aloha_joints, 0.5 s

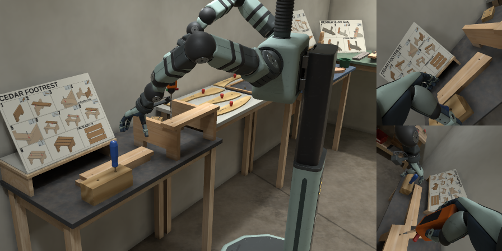R joints 133 4 67 102 44 -4 -24, 463 102 377, 1 0 -100, 77 64 1, 36, tips 12 15 104, 18 64 105, 3 64 105, -10 64 101. L joints 141 58 12 113 20 10 -58, 495 344 217, 1 0 -100, -99 17 -1, 81, tips 12 11 103, 18 -89 104, 3 -89 105, -11 -90 102. Torso joints 806. Base. Camera -245 1576 832, 36 -85 -38, -92 -40 2
[2.457, 1.011, 0.203, 1.975, 0.350, 0.171, -1.020, 1.00, 0.012, 0.011, 0.103, 0.018, -0.089, 0.104, 0.003, -0.089, 0.105, -0.011, -0.090, 0.102, 2.321, 0.072, 1.175, 1.776, 0.763, -0.074, -0.422, 0.44, 0.012, 0.015, 0.104, 0.018, 0.064, 0.105, 0.003, 0.064, 0.105, -0.010, 0.064, 0.101, 0.806, 0.000, 0.000, 0.000]

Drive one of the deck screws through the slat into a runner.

[2.458, 1.012, 0.202, 1.975, 0.349, 0.171, -1.021, 1.00, 0.012, 0.011, 0.103, 0.018, -0.089, 0.104, 0.003, -0.090, 0.105, -0.011, -0.090, 0.102, 2.323, 0.066, 1.179, 1.776, 0.764, -0.075, -0.418, 0.26, 0.014, 0.053, 0.089, 0.017, 0.042, 0.099, 0.004, 0.051, 0.101, -0.009, 0.057, 0.100, 0.806, 0.000, 0.000, 0.000]
